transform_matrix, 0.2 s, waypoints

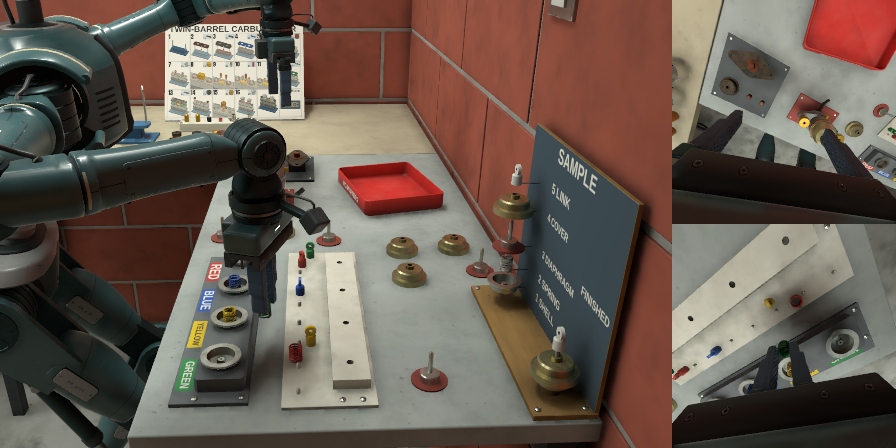R 310 -469 70, 2 1 -100, -57 -82 -2, 17. L 466 120 205, 0 0 -100, 0 -100 0, 110. Base. Camera 186 -1189 504, 27 87 -41, 96 -29 0
right matrix: 0.823 -0.568 0.016 0.310 -0.568 -0.823 0.011 -0.469 0.007 -0.018 -1.000 0.070; gripper: 0.017
left matrix: 1.000 0.001 0.000 0.466 0.001 -1.000 -0.001 0.120 0.000 0.001 -1.000 0.205; gripper: 0.110
base: 0.000 0.000 0.000

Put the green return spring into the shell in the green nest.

right matrix: 0.896 -0.444 0.014 0.270 -0.444 -0.896 0.008 -0.533 0.009 -0.014 -1.000 0.070; gripper: 0.009
left matrix: 1.000 0.001 0.000 0.465 0.001 -1.000 0.000 0.120 0.000 0.000 -1.000 0.205
